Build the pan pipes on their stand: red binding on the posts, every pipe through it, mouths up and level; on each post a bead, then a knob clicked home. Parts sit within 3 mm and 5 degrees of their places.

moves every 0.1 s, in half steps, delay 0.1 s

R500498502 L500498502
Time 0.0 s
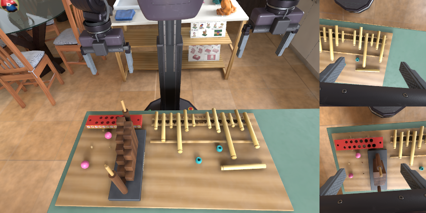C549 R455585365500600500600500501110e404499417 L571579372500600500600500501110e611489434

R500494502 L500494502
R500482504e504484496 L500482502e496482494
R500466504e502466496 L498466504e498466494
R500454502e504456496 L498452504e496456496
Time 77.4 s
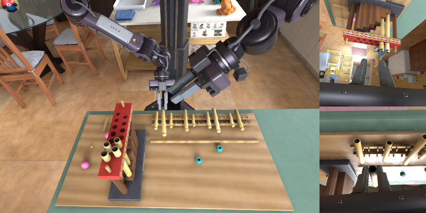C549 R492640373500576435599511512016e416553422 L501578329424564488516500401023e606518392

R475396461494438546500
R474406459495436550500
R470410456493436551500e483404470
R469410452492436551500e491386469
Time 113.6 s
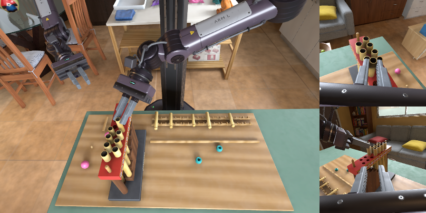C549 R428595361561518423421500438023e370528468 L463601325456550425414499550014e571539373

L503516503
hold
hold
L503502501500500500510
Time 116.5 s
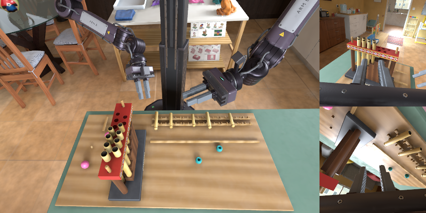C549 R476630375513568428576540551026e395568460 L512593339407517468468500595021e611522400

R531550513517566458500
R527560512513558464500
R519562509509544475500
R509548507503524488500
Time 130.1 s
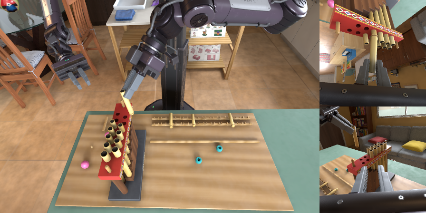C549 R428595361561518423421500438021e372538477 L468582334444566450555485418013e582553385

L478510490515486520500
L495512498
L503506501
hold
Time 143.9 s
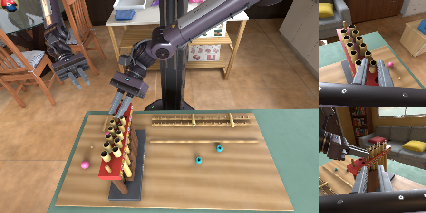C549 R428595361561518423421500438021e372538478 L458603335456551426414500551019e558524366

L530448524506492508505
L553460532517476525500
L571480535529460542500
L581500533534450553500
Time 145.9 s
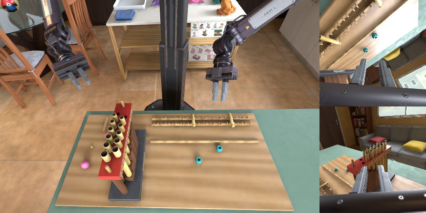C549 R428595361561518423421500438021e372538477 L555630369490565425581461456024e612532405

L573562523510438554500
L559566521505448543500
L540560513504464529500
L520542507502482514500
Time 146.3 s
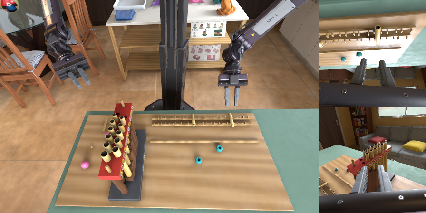C549 R428595361561518423421500438021e372538477 L569645374498567426600496493024e610538405

L506524504
L500510504501498502500
L499500503
hold
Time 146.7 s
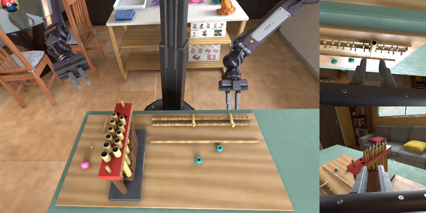C549 R428595361561518423421500438021e372538477 L571649374498568426600501499024e609540405

hold
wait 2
L499498503
L497498503
hold
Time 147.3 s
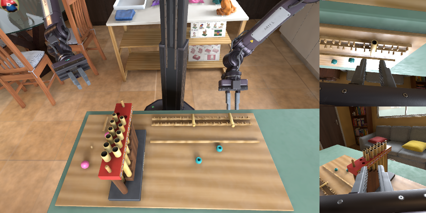C549 R428595361561518423421500438021e372538477 L571649374498568427600501499024e609540405

hold
hold
L501514502499502498500
L501528502
L501538502
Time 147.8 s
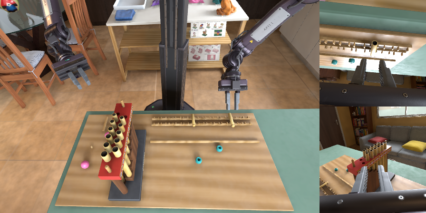C549 R428595361561518423421500438021e372538477 L571651374498568426600500498024e608543405

L500542500
L501532502
L501518502
L499508503
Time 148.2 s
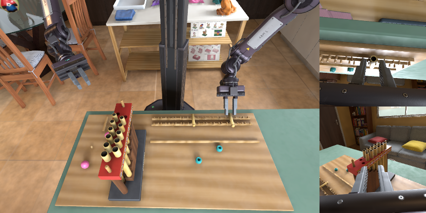C549 R428595361561518423421500438021e372538477 L571659374498568426600500498024e605548405

hold
hold
L501498502500500500476
hold
hold
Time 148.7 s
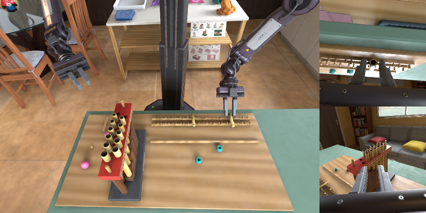C549 R428595361561518423421500438021e372538477 L570660374498568426600500498024e605548405

hold
hold
hold
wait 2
L501486502
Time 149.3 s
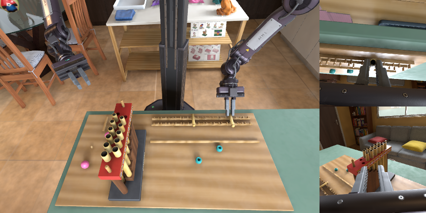C549 R428595361561518423421500438021e372538477 L571660374498568426600500498012e605548405

L497466499499502498500
L485434489500512489500
L466408477500524480500
L444404461501540467500
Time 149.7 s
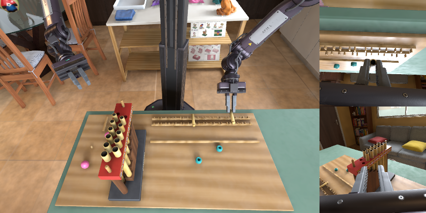C549 R428595361561518423421500438021e372538477 L568649372498568427599494491012e608542405

L426410449500556454500
L416420447499566446500
L413426448496568445500
L409430450495568448500
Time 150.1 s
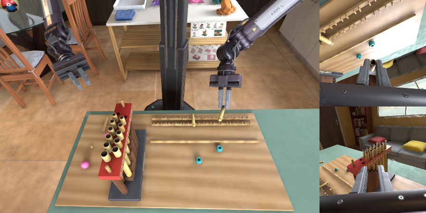C549 R428595361561518423421500438021e372538477 L549628360490570429574457447012e613527405

L404430449493570449500
L399432452492570447500
L395434453491570447500e476498458
L394434456490570450500
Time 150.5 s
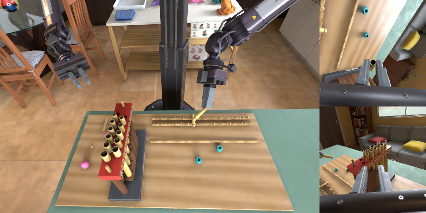C549 R428595361561518423421500438021e372538477 L527614348482572433516434426012e611524400

L394436460488570451500
L397440468485570450500
L401442473483570451500
L404446478481570451500
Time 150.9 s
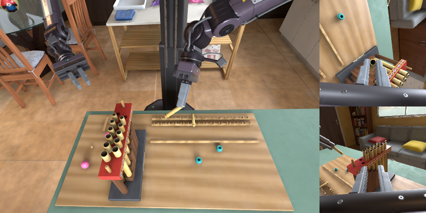C549 R428595361561518423421500438021e372538477 L504600340473572436453433443012e599526386

L406452484481570451500e420486430
L410456488480570454500
L416458492477570456500
L424464500475572456500
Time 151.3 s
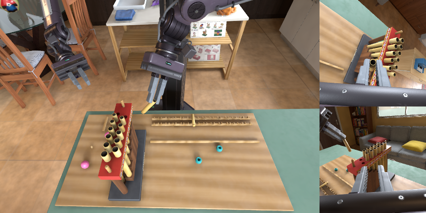C549 R428595361561518423421500438021e372538477 L483590336466573441413452490012e583522374

L432468503474572459500
L438476507472570460500
L444482511471568462500e456468479
L453492511475560467500e462474483
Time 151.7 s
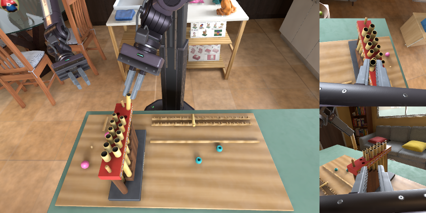C549 R428595361561518423421500438021e372538478 L469585337459573446413485546012e572516368

L465502510481546476500
L482510508488526488500
L495512504494510496500
L503508503
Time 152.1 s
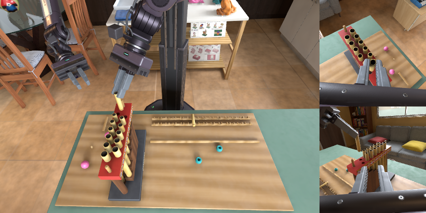C549 R428595361561518423421500438021e372538478 L463586339456573448424501566012e568515367

hold
hold
hold
hold
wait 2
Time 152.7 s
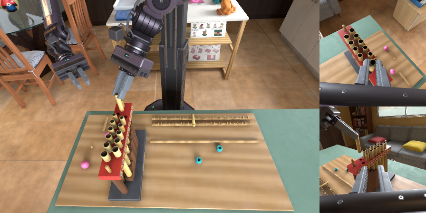C549 R428595361561518423421500438021e372538478 L463587339456573448424501565012e568515367

L505498502
hold
hold
hold
L503512501
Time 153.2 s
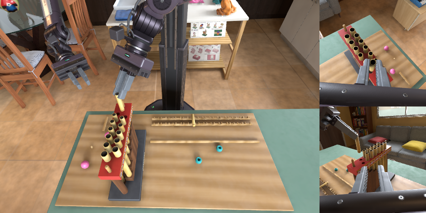C549 R428595361561518423421500438021e372538478 L464587339456573448424500565012e568515367

L504524498502500499500
L504530500
L503530501
L503528501
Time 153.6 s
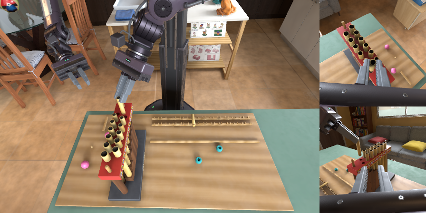C549 R428595361561518423421500438021e372538478 L464592338456574449424500565012e568518367

L503526503
L503534503
L503544501
L503540501
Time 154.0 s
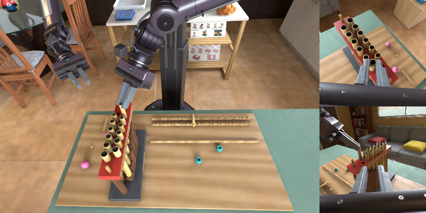C549 R428595361561518423421500438021e372538478 L464600338456574449424500565012e567522367

L502532504
L502516504
hold
L503500501
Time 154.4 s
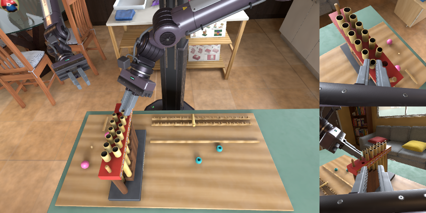C549 R428595361561518423421500438021e372538478 L464606338456574449424500565012e567524368

hold
L503500501500500500510
L503500501500500500507
hold
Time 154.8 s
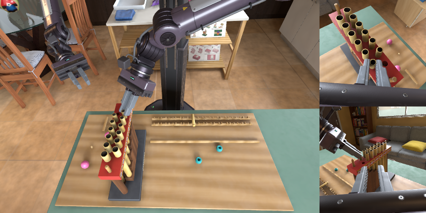C549 R428595361561518423421500438021e372538477 L464606338456574449424500565012e567524368

hold
L503496503
L504486505
L508474508
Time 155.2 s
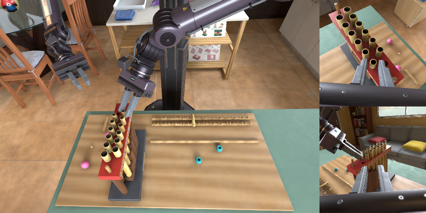C549 R428595361561518423421500438021e372538478 L464605338456574449424500565022e567524368

L512456512e509478501
L519444518500498500500e513470501
L536452528504492498500
L559474540507484497500
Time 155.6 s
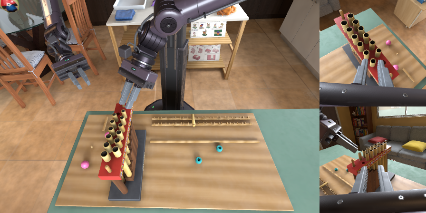C549 R428595361561518423421500438021e372538478 L467596342457574449424500564019e571518368

L583508552512474497500
L601540559514468496500
L606560559513468495500
L602570556511472495500
